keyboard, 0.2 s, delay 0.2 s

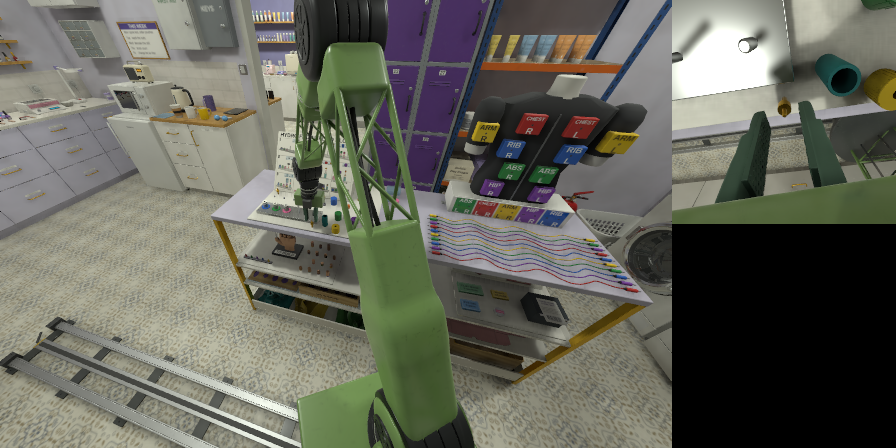R -103 599 739, 0 100 0, 98 0 -18, 29. Base. Head -16 40. Camera 1495, 0 64 77, 100 0 0

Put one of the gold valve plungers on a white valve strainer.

> f4
